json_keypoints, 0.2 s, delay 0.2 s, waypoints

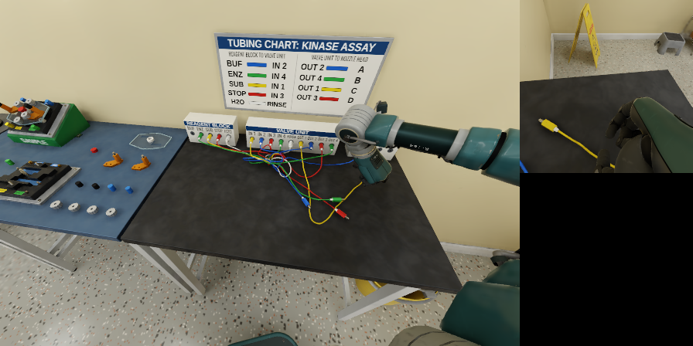R 471 -425 88, 40 -19 -90, -77 -60 -22, 7, tips 18 31 107, 18 63 108, 6 44 73, -10 39 64, -21 39 58. Base. Head -12 46. Camera 131 -21 524, 68 -14 -72, -20 -98 0
{"arm": {"points": [422.5, -402.3, 195.8, 481.3, -416.5, 91.3, 460.5, -432.6, 85.3], "thumb": [17.6, 31.3, 106.9], "index": [17.9, 62.9, 108.3], "middle": [6.4, 43.6, 72.8], "ring": [-10.1, 39.5, 63.8], "little": [-21.0, 38.6, 57.6]}, "base": [0.0, 0.0, 0.000], "head": [-0.202, 0.804]}

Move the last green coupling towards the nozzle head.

{"arm": {"points": [449.3, -287.9, 176.4, 478.5, -326.7, 65.6, 448.1, -327.7, 62.2], "thumb": [17.6, 29.3, 105.9], "index": [16.9, 65.2, 108.4], "middle": [6.4, 43.7, 74.2], "ring": [-10.2, 39.5, 65.8], "little": [-21.3, 38.6, 59.2]}, "base": [-0.2, -0.2, 0.000], "head": [-0.208, 0.804]}
